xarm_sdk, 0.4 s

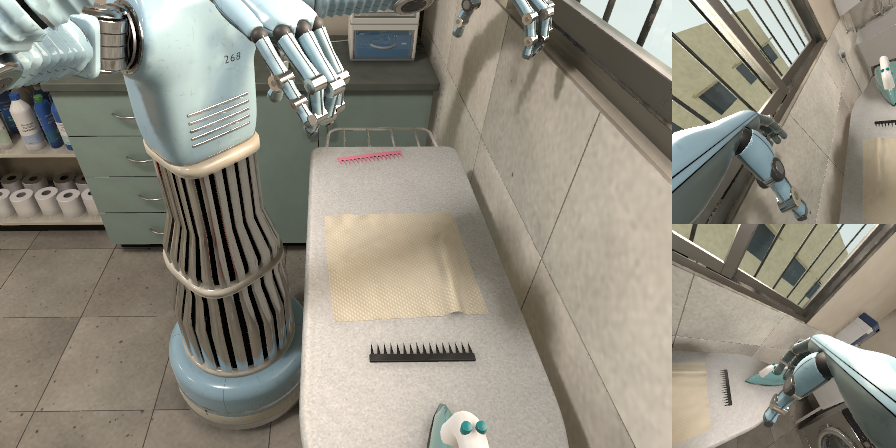R 514 -141 1272, 0 0 -100, 100 0 0, 64, tips 18 40 130, 27 121 134, 7 120 129, -11 134 126, -36 160 100. L 531 277 1247, 0 0 -100, -100 0 0, 108, tips 16 -23 126, 25 -155 127, 6 -155 127, -11 -156 122, -28 -156 103. Camera 898 -482 1520, -53 55 -65, 72 69 1
right.set_servo_cartesian([513.8, -141.1, 1271.6, -179.8, -0.1, 90.0])
right.set_gripper_position(504)
right.move_thumb(18.2, 40.0, 129.5)
right.move_index(26.5, 121.0, 134.1)
right.move_middle(6.7, 120.1, 129.0)
right.move_ring(-11.3, 134.2, 125.6)
right.move_little(-35.6, 159.8, 99.7)
left.set_servo_cartesian([530.8, 277.2, 1247.0, -179.9, 0.0, -90.0])
left.set_gripper_position(850)
left.move_thumb(16.1, -22.8, 126.3)
left.move_index(24.9, -155.2, 127.3)
left.move_middle(6.5, -155.1, 127.3)
left.move_ring(-11.3, -155.8, 122.4)
left.move_little(-27.9, -155.7, 103.1)

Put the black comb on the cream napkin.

right.set_servo_cartesian([513.8, -141.0, 1271.7, -179.8, -0.1, 90.0])
right.set_gripper_position(387)
right.move_thumb(18.3, 45.0, 128.4)
right.move_index(26.1, 114.0, 131.6)
right.move_middle(6.5, 107.5, 127.5)
right.move_ring(-11.3, 128.3, 122.7)
right.move_little(-37.3, 164.7, 94.6)
left.set_servo_cartesian([530.8, 277.2, 1247.2, -179.9, 0.0, -90.0])
left.move_thumb(17.1, -26.8, 127.3)
left.move_index(24.9, -151.2, 127.3)
left.move_middle(6.5, -148.1, 127.3)
left.move_ring(-11.3, -150.8, 122.5)
left.move_little(-28.9, -156.7, 103.1)
